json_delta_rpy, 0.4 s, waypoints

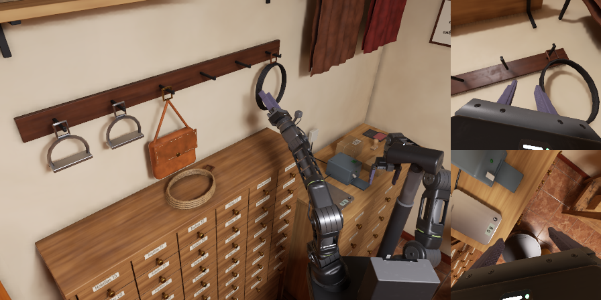R 549 -198 1068, 0 0 -100, 0 -100 0, 110. L 457 449 1594, 73 50 47, 69 -56 -47, 44. Camera -914 543 2225, 83 5 -56, 5 -100 0

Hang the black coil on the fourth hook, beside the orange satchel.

{"right": {"position": {"x": 0.1, "y": -0.3, "z": -0.1}}, "left": {"position": {"x": 45.5, "y": -37.6, "z": 2.6}, "rotation": {"roll": 8.1, "pitch": 7.3, "yaw": -0.9}}}
